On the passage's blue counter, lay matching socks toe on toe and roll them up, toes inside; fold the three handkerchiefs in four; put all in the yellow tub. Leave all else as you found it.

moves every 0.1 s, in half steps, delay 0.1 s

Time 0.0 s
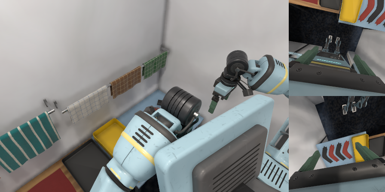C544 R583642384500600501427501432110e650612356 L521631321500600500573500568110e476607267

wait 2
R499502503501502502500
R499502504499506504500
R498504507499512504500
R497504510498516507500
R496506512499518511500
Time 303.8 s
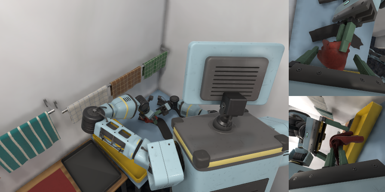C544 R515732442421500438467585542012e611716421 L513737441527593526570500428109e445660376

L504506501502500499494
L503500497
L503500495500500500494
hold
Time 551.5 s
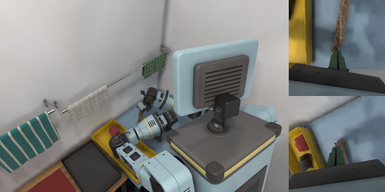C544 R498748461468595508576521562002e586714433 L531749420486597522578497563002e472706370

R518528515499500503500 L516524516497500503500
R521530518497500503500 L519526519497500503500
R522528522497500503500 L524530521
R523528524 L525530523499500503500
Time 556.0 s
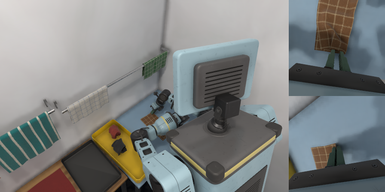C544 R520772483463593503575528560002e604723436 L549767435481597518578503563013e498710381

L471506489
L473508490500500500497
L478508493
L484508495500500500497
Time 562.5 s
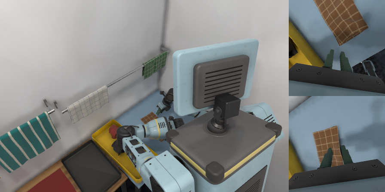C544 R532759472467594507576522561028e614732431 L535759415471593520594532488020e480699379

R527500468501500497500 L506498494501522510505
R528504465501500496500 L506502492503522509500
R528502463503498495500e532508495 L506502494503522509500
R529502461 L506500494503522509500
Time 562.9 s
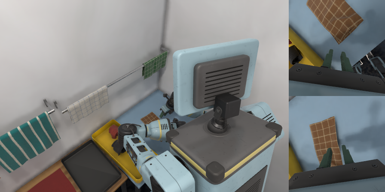C544 R539759465470595509577519561031e621734429 L537759413468591527587540470025e481697380

R531502460501500497503 L507500496503522509505
R529504461501500497500 L508502493503522509500e508486510
R525504462503500497500 L506502494503522509500
R523504463503500497500 L506500494503522509500
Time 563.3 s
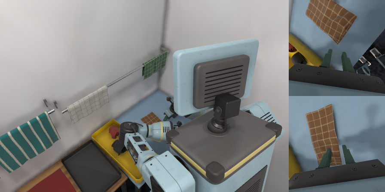C544 R545759456472595510577516562034e628736427 L539759412466588534577547457030e483695382

R522504465503500495500 L506502494503522509505
R519506470 L506502494503522509500
R515506476501500497500 L506504494503522509500
R513506481501500497500 L506504494503522509500
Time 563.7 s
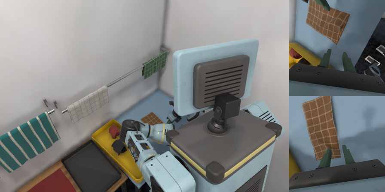C544 R550760449474596513577513562034e633738424 L540759411466584542566553446035e484692384

R508506485501500497500 L509504495503522509505
R505510490501500497500 L507504496503522509500
R502514493 L507506496503522509500
R502518493 L507506496503520509500
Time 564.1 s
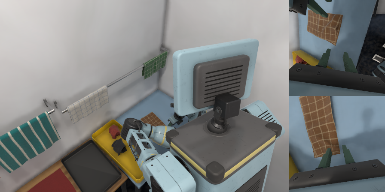C544 R552762446476596514577511563034e635739423 L542760409468581550552559438040e486691385

R503522495e506508485 L507506496503522509505e514488510
R501524497 L507506496503522509500
R499518498 L505506496503516508500
L503504497499508504500
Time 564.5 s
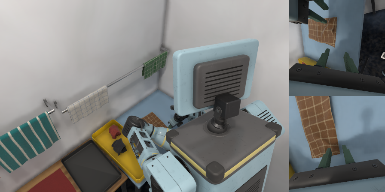C544 R552766445476596514577510563034e636740420 L543761409471577556539563433045e489689387

L500502500
hold
hold
R501508497502500499500
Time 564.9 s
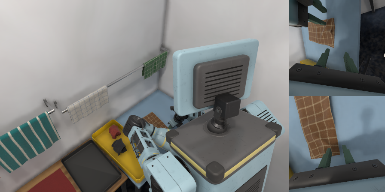C544 R552767444476596514577510563034e636740420 L544762408472577558533564431045e490689387

R503518497503500497500
R503520497
R503516497503500497500
R501514497503500497500
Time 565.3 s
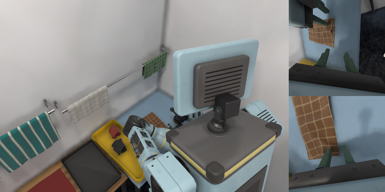C544 R552770444477596515577508563034e637741419 L543762408472577558533564431045e489689387

R502512499503500497500
R500508500501500497500
R500506500
R500504500
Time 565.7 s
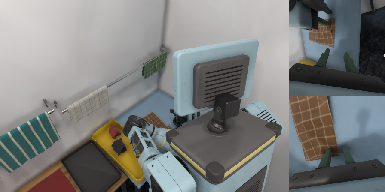C544 R553773444480596517578505563034e637741419 L543762408472577558533564431045e489689387

R499504498500500500496
hold
R496504495500500500496
R494504496500500500496
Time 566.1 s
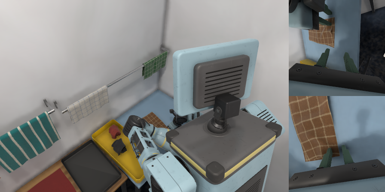C544 R553773443480596517578505563030e636741419 L543762408471577558533564431045e489689387

R494504496500500500496
R494504496500500500496
R494504496500500500496
R494504496500500500496
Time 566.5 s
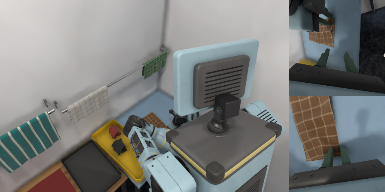C544 R552773443480596517578505563022e636741418 L543762408471577558533564431045e489689387

R496504495499500498496
R496504495499500498496
R495504497500500500496
R495504497
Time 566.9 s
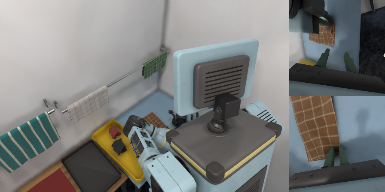C544 R551773442480596517578505563014e634741418 L543762408472577558533564431045e489689387

R496504495500500500497
R496504495
R497504497500500500497
hold
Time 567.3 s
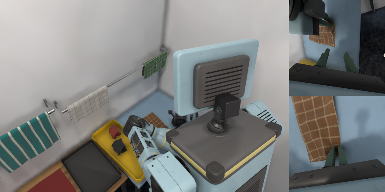C544 R550773441480596517578505563010e634742418 L543762408472577558533564431045e489689387

R499504498499500498497
hold
hold
hold
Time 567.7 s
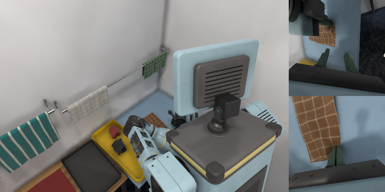C544 R550773441480596517578505562002e633742418 L543762408471577558533564431045e489689387

R499500498497500503500
R499494498494500508500
R500488500492500509500
R501486502492498509500
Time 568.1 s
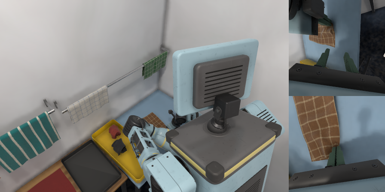C544 R550772441477596515578509562002e634742418 L543762408472577558533564431045e489689387

R501486502492500509500
R500486500492500509500e508502493
R499484498489500512500
R499482498486500515500 L500500500
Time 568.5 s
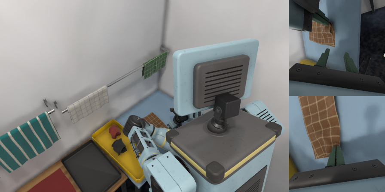C544 R550769441470595509576518562002e636742418 L543762408471577558533564431045e489689387

R500482500484498516500
R498482501484498514500
R498482501484500514500
R498480501484500516500
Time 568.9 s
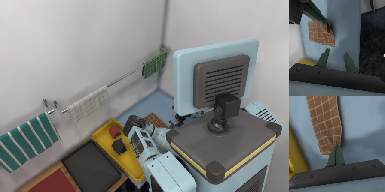C544 R549765441461592499573532560002e639741417 L543762408472577558533564431045e489689387

R497478499484498516500
R496478499484498516500
R496478501484500516500e504504492
R496476501484500516500e501506491
